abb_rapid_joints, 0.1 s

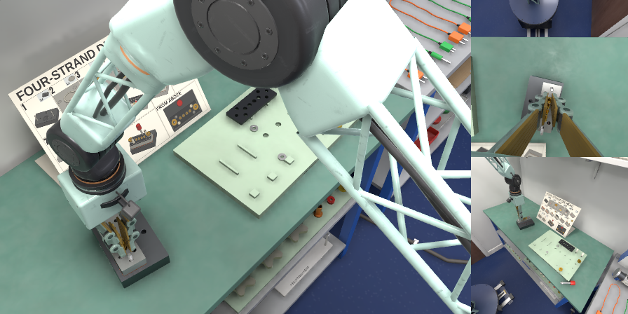R joints -12 46 100 0 34 19, 810 159 92, 0 0 -100, 13 99 0, 8. Torso joints 148. Camera 294 377 1041, 42 -44 -79, -72 -69 0
MoveAbsJ [-11.5,45.8,100.4,0.0,33.8,19.2], vmax, fine, tool0;
g_MoveTo 8.4;
Set_torso [147.7];

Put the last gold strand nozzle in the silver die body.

MoveAbsJ [-11.5,46.0,100.4,0.0,33.6,19.2], vmax, fine, tool0;
g_MoveTo 0.0;
